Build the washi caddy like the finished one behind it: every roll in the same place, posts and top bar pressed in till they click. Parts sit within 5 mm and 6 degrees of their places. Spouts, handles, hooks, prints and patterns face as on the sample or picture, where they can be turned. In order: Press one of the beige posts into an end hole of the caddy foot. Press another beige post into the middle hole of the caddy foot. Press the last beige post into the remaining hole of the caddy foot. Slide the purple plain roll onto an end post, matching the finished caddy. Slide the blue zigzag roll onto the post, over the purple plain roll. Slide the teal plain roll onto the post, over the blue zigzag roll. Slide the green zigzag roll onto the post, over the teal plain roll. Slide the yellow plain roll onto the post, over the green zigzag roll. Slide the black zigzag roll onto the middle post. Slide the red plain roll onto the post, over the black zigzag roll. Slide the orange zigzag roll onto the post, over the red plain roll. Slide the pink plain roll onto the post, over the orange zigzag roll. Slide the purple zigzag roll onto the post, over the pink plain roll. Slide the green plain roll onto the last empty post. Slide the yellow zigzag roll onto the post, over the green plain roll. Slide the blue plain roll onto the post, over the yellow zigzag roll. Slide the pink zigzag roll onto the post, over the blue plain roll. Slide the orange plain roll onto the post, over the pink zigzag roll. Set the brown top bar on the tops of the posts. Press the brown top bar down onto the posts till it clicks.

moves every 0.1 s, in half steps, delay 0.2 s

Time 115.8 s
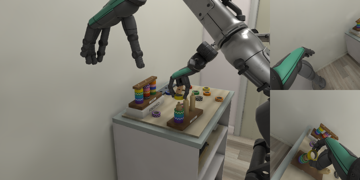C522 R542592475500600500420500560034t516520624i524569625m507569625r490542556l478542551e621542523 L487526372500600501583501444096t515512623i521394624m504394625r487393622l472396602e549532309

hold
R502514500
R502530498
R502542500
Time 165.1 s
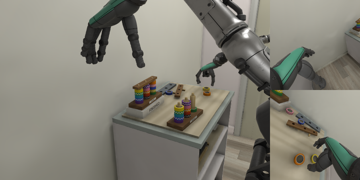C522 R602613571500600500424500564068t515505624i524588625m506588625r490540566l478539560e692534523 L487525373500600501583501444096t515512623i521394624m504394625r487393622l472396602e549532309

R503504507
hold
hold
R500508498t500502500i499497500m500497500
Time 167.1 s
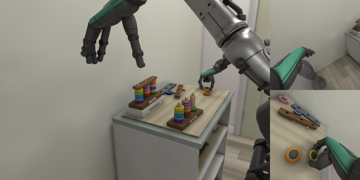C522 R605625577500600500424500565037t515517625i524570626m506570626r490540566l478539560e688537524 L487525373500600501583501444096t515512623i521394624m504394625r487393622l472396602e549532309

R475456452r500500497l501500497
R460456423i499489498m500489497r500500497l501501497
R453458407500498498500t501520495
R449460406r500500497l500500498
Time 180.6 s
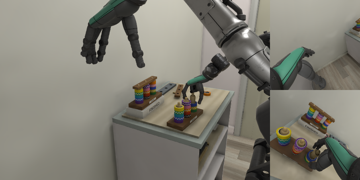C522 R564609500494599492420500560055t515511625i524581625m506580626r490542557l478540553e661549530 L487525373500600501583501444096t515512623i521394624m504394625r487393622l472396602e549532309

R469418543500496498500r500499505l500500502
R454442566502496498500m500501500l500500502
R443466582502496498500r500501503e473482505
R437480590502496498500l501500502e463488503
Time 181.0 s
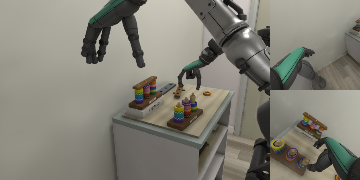C522 R559592507495600492419500559068t514505624i524588625m506588626r490540564l478539557e660544531 L487525372500600501583501444096t515512623i521394624m504394625r487393622l472396602e549532309

R437484593504496499500r500500501
R437486591504496499500
R437486590504496499500l500500501
R437490590504498499500
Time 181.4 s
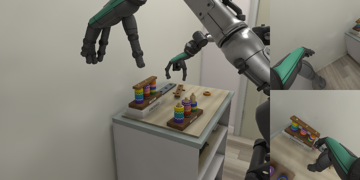C522 R546587527497600494417501556068t514505624i524588625m506588626r490540566l479539559e653541532 L487525373500600501583501444096t515512623i521394624m504394625r487393622l472396602e549532309

R437500590504498499500
R440518584504496499500
R457556561506496499500e452514484
R477592534e470526486
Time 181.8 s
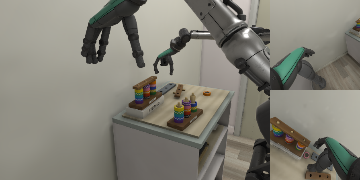C522 R533586546499600496416501554068t514505625i524588625m506588626r490540566l479539560e640542530 L487525373500600501583501444096t515512623i521394624m504394625r487393622l472396602e549532309

R491608515504498501500e484536489
R499610504504498499500
R502592498
R502564498
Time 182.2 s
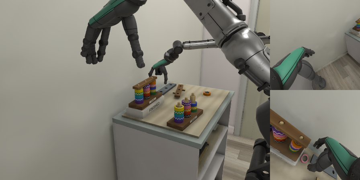C522 R528605553500600498414501552068t514505625i524588625m506588626r490540566l479539560e632546527 L487526373500600501583501444096t515512623i521394624m504394625r487393622l472396602e549532309

R500532498
hold
hold
hold
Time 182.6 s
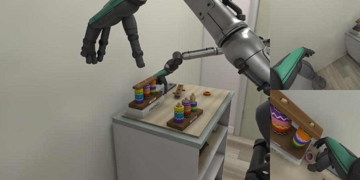C522 R528616553500600499414500552068t514505625i524588625m506588626r490540566l479539560e631552525 L487525373500600501583501444096t515512623i521394624m504394625r487393622l472396602e549532309

R500508500t501502500i500497500m500497500
R500518500t501504500i500495500m500495500
R500530500t500504500i500495500m500495500
R500534500502498500500t500504500i500495500m500495500
R500530500t500504500i500495500m500495500
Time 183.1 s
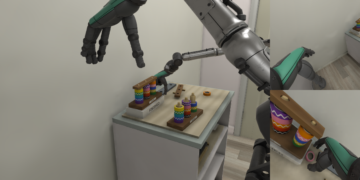C522 R528618553500600499414500552064t515506624i524585625m506586626r490540566l479539560e630553525 L487525373500600501583501444096t515512623i521394624m504394625r487393622l472396602e549532309

R500520500t500504500i500495500m500495500
R502512500t500504500i500495500m500495500
Rt500504500i500495500m500494500
Rt500504500i500495500m500494500
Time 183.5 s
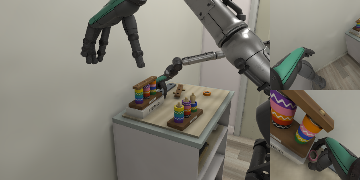C522 R528624553500600500414500551053t515511625i524579625m506580626r490540566l479539560e629556524 L487525373500600501583501444096t515512623i521394624m504394625r487393622l472396602e549532309

Rt500504500i500495500m500494500
Rt500504500i500495500m500494500
Rt500505500i500495500m500494500
Rt500505500i500495500m500494500
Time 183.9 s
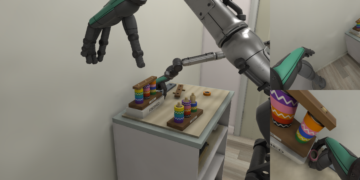C522 R528625553500600500414500551042t515516625i524573625m506572626r490540566l479539560e629556523 L487525373500600501583501444096t515512623i521394624m504394625r487393622l472396602e549532309

Rt500500499i500495500m500499500
R500496500t500508499i499497499m500496498r500500499l500500499
R500478500t501517497i499495498m500493497r500500497l500500497
R500452500t502524495i499492497m500491496l501500497
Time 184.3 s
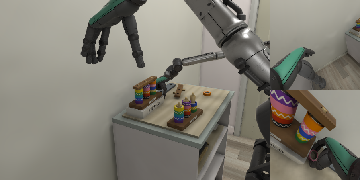C522 R528625553500600500414500551037t515517625i524569626m506568626r490540566l479539560e629556523 L487525373500600501583501444096t515512623i521394624m504394625r487393622l472396602e549532309

R500422500500502500500r500500497e511466514
R500400498i499490497m500489496r500500497l501501498e513456517
R505390493500504500500i498489498l501501498e517458516
R511392484498506500500r500500497l500500498e520460514
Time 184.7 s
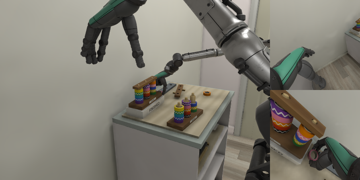C522 R528615553500600500414500551034t515519624i524569625m506568625r490540563l479539557e631552525 L487525373500600501583501444096t515512623i521394624m504394625r487393622l472396602e549532309

R523404466498506500500r500500497l500500498e527462516
R540424445500504500500
R552456425500506500500r500501497l500501498
R560482414498506500500
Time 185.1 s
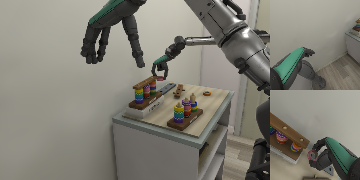C522 R530593549499600500416499555034t515519624i524569626m506568625r490540560l479540554e636543529 L487525373500600501583501444096t515512623i521394624m504394625r487393622l472396602e549532309

R563502409498506498500
R563512409498506498500r500501499l500501498
R563518409
R563518409498504498500e530500502
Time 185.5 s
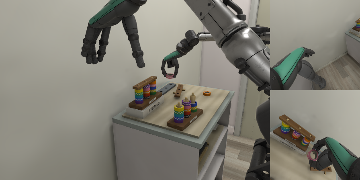C522 R542587531499600501419499558034t515519624i524569626m506568625r490541557l478541552e647542531 L487525373500600501583501444096t515512623i521394624m504394625r487393622l472396602e549532309

R561518408498504498500r499501499e518502500
R558516412498504500500e513504498
R549514428
R534510450
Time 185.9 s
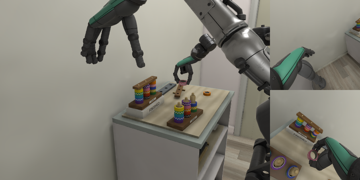C522 R556590512499600500421499561034t515519624i524569626m506568625r490542556l478542551e654542531 L487525373500600501583501444096t515512623i521394624m504394625r487393622l472396602e549532309

R518506473
hold
hold
hold
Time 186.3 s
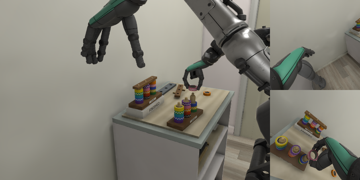C522 R563592500499600500421499562034t515519624i524569626m506568625r490542556l478542551e656543531 L487525373500600501583501444096t515512623i521394624m504394625r487393622l472396602e549532309

R500518500
R500540502
R500556502500500498500
R500562502
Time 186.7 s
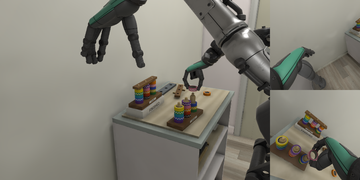C522 R563594500499600499421500562034t515519624i524569626m506568625r490542556l478542551e656544531 L487525373500600501583501444096t515512623i521394624m504394625r487393622l472396602e549532309

R500554498502502500500
R502540500
R502522500500500500500
R500506500
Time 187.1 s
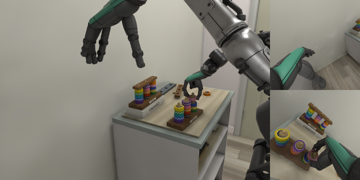C522 R563606501500600500422500562034t515519624i524569626m506568625r490542556l478542551e655549530 L487525373500600501583501444096t515512623i521394624m504394625r487393622l472396602e549532309

hold
hold
Rt500511499i500495499m500495499
R502500498t500501500i500499500m500499500
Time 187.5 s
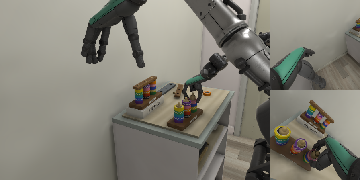C522 R563609500500600500422500562034t515519624i524569626m506568625r490542556l478542551e655550530 L487525373500600501583501444096t515512623i521394624m504394625r487393622l472396602e549532309

Rt500499500i500501500m500501500
Rt500499500i499502500m500502500
R500498500t500499500i500503500m500502500
R500492500t500498500i500503500m500503500
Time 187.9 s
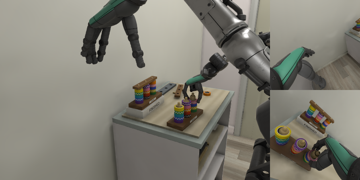C522 R564609500500600500422500562037t515517624i524570626m507569626r490542556l478542551e655550530 L487525373500600501583501444096t515512623i521394624m504394625r487393622l472396602e549532309

R500478500t500493500i500510500m500511500r500500503l500499503e499486504
R501464506t500488500i500514500m500516500r500499504
R515460527t500489500i500514500m500515500r500498508l501498506
R532468553500502500500t500494500l500499503
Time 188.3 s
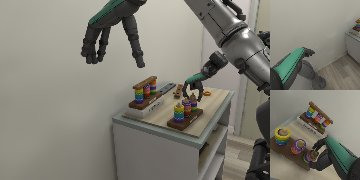C522 R564606500500600500422500562049t515513625i524577626m507577626r490542558l478541552e655548530 L487526373500600501583501444096t515512623i521394624m504394625r487393622l472396602e549532309

R546492574t500499500
R555514584r500500502l500500502
R556526589500502500500r500500502
R554528588
